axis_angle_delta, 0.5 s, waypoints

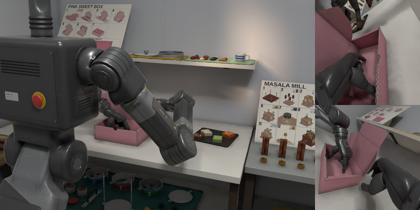R 516 -123 105, 21 44 -87, 53 70 48, 21, tips 15 21 124, 14 72 125, 7 44 74, -10 40 66, -21 39 60. L 466 36 13, 1 0 -100, -54 84 -1, 73, tips 15 14 122, 15 -105 124, 6 -44 74, -10 -40 66, -22 -39 59. Base. Camera -726 -688 536, 88 39 -26, 41 -91 2

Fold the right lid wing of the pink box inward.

right position: -1.7 3.6 0.9; rotation: -0.24 0.08 -0.97 19.7; thumb: 0.0 0.0 0.0; index: 0.0 0.1 0.0; middle: 0.0 0.0 0.0; ring: 0.0 0.0 0.0; little: 0.0 0.0 0.0
left position: -0.1 0.3 -0.9; rotation: 0.82 0.57 0.06 1.0; gripper: 5.9; thumb: 0.0 -0.7 0.2; index: 0.0 0.9 0.3; middle: 0.0 0.0 -0.1; ring: 0.0 0.0 0.0; little: 0.0 0.0 0.0
base: 0.0 0.0 0.0
